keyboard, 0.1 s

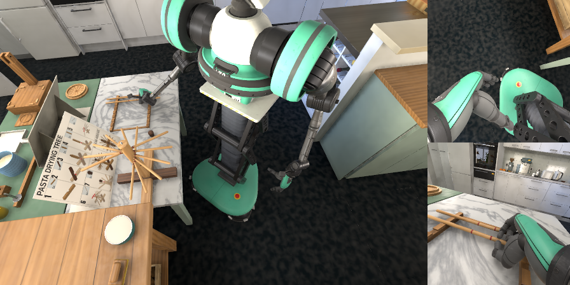R -523 946 940, -53 83 16, -11 -26 96, 0, tips 18 34 106, 19 55 108, 7 44 69, -10 40 61, -22 40 56. L 294 1061 412, -51 72 47, -19 -62 76, 96, tips 15 12 123, 21 -106 124, 4 -106 125, -13 -107 122, -28 -104 102. Base. Camera 1718, -3 85 53, 100 3 0

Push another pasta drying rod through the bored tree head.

R> d3 r8
